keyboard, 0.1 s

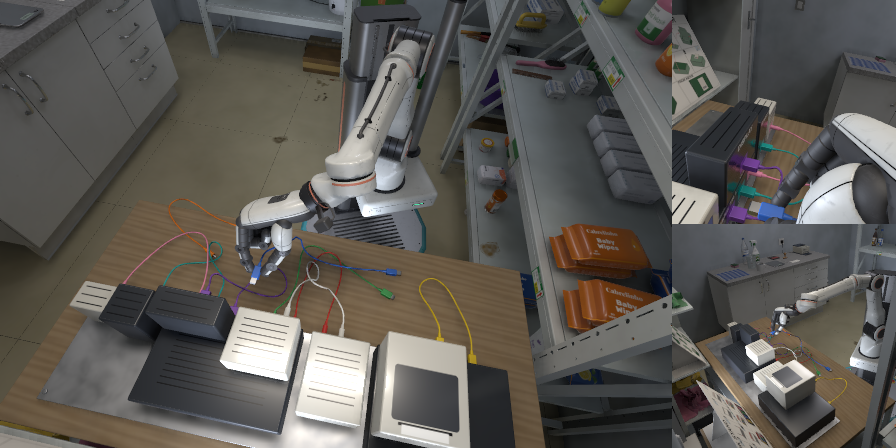R -133 643 326, -20 89 -40, -96 -10 26, 1, tips 21 49 176, 23 81 178, 9 64 89, -14 61 79, -31 59 72. Base. Camera 810, 5 82 57, 100 -5 0

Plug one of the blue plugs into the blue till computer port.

> a3 f19 s3 x1
